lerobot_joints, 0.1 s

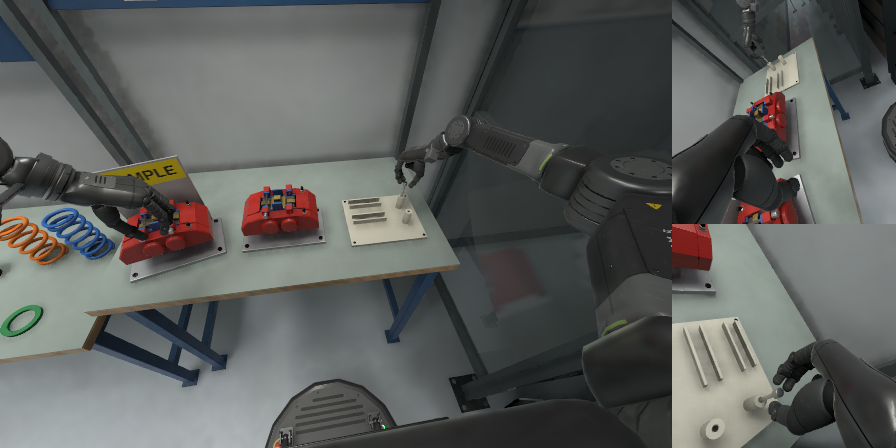R joints 88 43 -100 57 113 -45 -31, 637 -312 123, -1 0 -100, 82 57 0, 19, tips 15 30 124, 24 63 125, 6 63 126, -10 40 66, -22 39 60. L joints 61 68 -46 102 107 -79 -40, 425 299 239, 0 0 -100, -34 94 -1, 20, tips 15 -29 125, 21 -64 126, 4 -64 125, -12 -65 122, -28 -67 109. Torso joints 335. Base. Head -8 48. Camera 78 -11 604, 65 -9 -75, -14 -99 0
{"right_j1.pos": 87.5, "right_j2.pos": 43.3, "right_j3.pos": -99.6, "right_j4.pos": 56.7, "right_j5.pos": 113.1, "right_j6.pos": -45.4, "right_j7.pos": -30.9, "right_grip.pos": 20, "right_thumb_x.pos": 15.2, "right_thumb_y.pos": 29.6, "right_thumb_z.pos": 124.3, "right_index_x.pos": 24.2, "right_index_y.pos": 63.3, "right_index_z.pos": 125.4, "right_middle_x.pos": 6.4, "right_middle_y.pos": 63.5, "right_middle_z.pos": 125.6, "right_ring_x.pos": -10.1, "right_ring_y.pos": 39.9, "right_ring_z.pos": 65.7, "right_little_x.pos": -21.6, "right_little_y.pos": 38.8, "right_little_z.pos": 59.7, "left_j1.pos": 61.5, "left_j2.pos": 68.5, "left_j3.pos": -45.8, "left_j4.pos": 102.2, "left_j5.pos": 106.9, "left_j6.pos": -79.3, "left_j7.pos": -39.9, "left_grip.pos": 21, "left_thumb_x.pos": 15.1, "left_thumb_y.pos": -29.1, "left_thumb_z.pos": 124.5, "left_index_x.pos": 21.0, "left_index_y.pos": -64.4, "left_index_z.pos": 125.5, "left_middle_x.pos": 4.1, "left_middle_y.pos": -64.4, "left_middle_z.pos": 125.0, "left_ring_x.pos": -12.5, "left_ring_y.pos": -65.2, "left_ring_z.pos": 121.7, "left_little_x.pos": -27.7, "left_little_y.pos": -66.7, "left_little_z.pos": 109.2, "t1.pos": 334.9, "forward.pos": 0.0, "left.pos": 0.0, "turn_left.pos": 0.0, "pan.pos": -8.1, "tilt.pos": 47.9}

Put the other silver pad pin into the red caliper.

{"right_j1.pos": 86.8, "right_j2.pos": 43.2, "right_j3.pos": -99.4, "right_j4.pos": 56.5, "right_j5.pos": 113.1, "right_j6.pos": -44.9, "right_j7.pos": -31.2, "right_grip.pos": 13, "right_thumb_x.pos": 15.2, "right_thumb_y.pos": 32.6, "right_thumb_z.pos": 124.3, "right_index_x.pos": 23.2, "right_index_y.pos": 61.3, "right_index_z.pos": 125.4, "right_middle_x.pos": 6.4, "right_middle_y.pos": 61.5, "right_middle_z.pos": 125.6, "right_ring_x.pos": -10.1, "right_ring_y.pos": 39.9, "right_ring_z.pos": 65.6, "right_little_x.pos": -20.5, "right_little_y.pos": 38.8, "right_little_z.pos": 59.7, "left_j1.pos": 61.5, "left_j2.pos": 68.5, "left_j3.pos": -45.8, "left_j4.pos": 102.2, "left_j5.pos": 106.9, "left_j6.pos": -79.3, "left_j7.pos": -39.9, "left_grip.pos": 21, "left_thumb_x.pos": 15.1, "left_thumb_y.pos": -29.1, "left_thumb_z.pos": 124.6, "left_index_x.pos": 21.0, "left_index_y.pos": -64.1, "left_index_z.pos": 125.6, "left_middle_x.pos": 4.1, "left_middle_y.pos": -64.1, "left_middle_z.pos": 125.5, "left_ring_x.pos": -12.5, "left_ring_y.pos": -65.2, "left_ring_z.pos": 121.7, "left_little_x.pos": -27.7, "left_little_y.pos": -66.6, "left_little_z.pos": 109.2, "t1.pos": 334.9, "forward.pos": 0.0, "left.pos": 0.1, "turn_left.pos": 0.0, "pan.pos": -8.1, "tilt.pos": 47.9}
